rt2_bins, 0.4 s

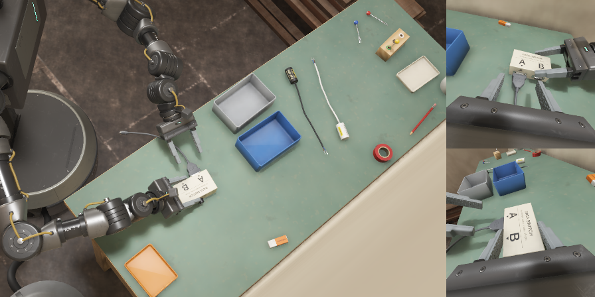R 655 -348 45, 71 51 -48, 59 -81 0, 70. L 639 -242 71, 50 -68 -53, -81 -59 0, 66. Camera 553 -920 1680, 11 40 -91, 98 8 15

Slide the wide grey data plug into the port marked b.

0 128 128 128 128 128 128 116 133 121 112 128 128 128 135
